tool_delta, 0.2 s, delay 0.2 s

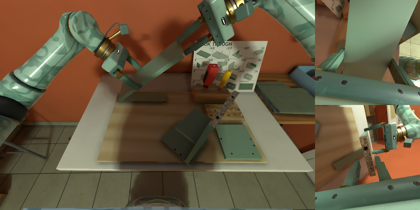R 81 161 371, -77 64 0, -64 -77 0, 35. L -72 274 366, 65 76 0, 0 0 -100, 100. Base. Head 0 50. Camera 555, 0 77 64, 100 0 0

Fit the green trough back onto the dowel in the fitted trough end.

R496504531500499499500 L500500499500501500490 B500500500
